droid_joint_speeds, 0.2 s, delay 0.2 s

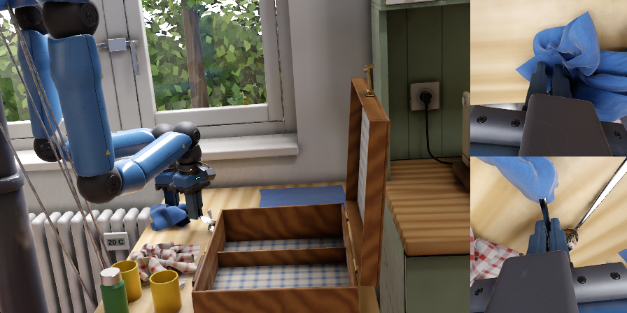R joints -30 -6 106 0 -100 -84, 358 -56 48, 0 0 -100, 91 41 0, 7. L joints -21 -10 105 0 -94 -26, 352 109 15, 0 -1 -100, -74 -67 1, 10. Torso joints 770. Base. Camera -185 -1514 659, 41 87 -28, 89 -45 -10

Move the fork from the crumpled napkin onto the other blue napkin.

[0.08, 0.01, 0.00, 0.00, -0.01, -0.28, 1.00, 0.00, 0.00, 0.00, 0.00, 0.00, 0.00, 0.89, 0.000, 0.000, 0.000, 0.00]
